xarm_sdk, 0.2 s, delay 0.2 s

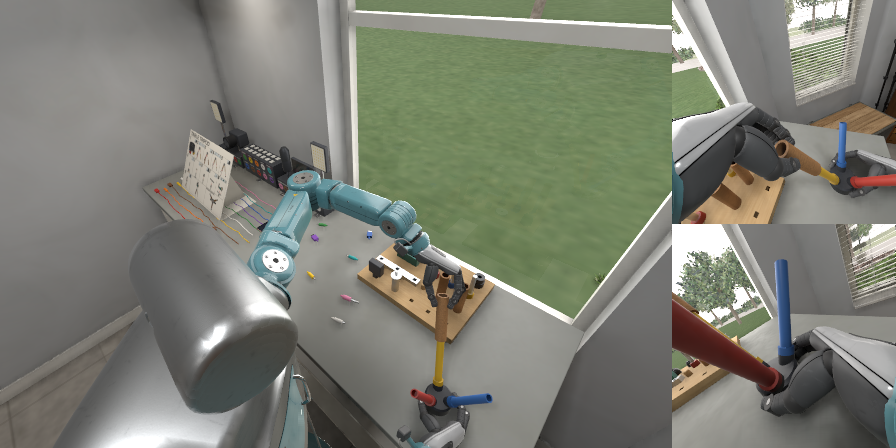R 458 156 17, -3 93 -37, 100 3 0, 60, tips 15 9 124, 23 85 125, 7 83 125. L 457 291 234, 3 -51 -86, -100 -2 -2, 19, tips 15 -29 124, 24 -61 126, 6 -63 125. Base. Camera 286 -167 863, -11 75 -65, 99 9 -6
right.set_servo_cartesian([458.4, 156.0, 17.0, 179.6, -68.6, 92.2])
right.set_gripper_position(533)
right.move_thumb(14.7, 8.8, 124.3)
right.move_index(23.1, 84.7, 125.4)
right.move_middle(6.6, 83.3, 125.1)
left.set_servo_cartesian([457.0, 290.6, 233.6, -178.8, -30.9, -89.5])
left.set_gripper_position(165)
left.move_thumb(15.2, -28.6, 124.3)
left.move_index(23.9, -61.2, 125.7)
left.move_middle(6.1, -63.3, 125.2)
base.move(0.0, 0.0, 0.0)

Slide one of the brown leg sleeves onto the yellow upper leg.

right.set_servo_cartesian([458.4, 156.0, 17.0, 179.7, -68.6, 92.1])
right.set_gripper_position(398)
right.move_thumb(15.7, 28.9, 122.3)
right.move_index(21.9, 75.0, 124.6)
right.move_middle(5.9, 73.3, 124.0)
left.set_servo_cartesian([456.6, 274.1, 204.4, -178.8, -30.9, -89.5])
left.set_gripper_position(34)
left.move_thumb(17.1, -43.7, 120.1)
left.move_index(22.3, -52.7, 122.8)
left.move_middle(5.7, -56.9, 122.4)
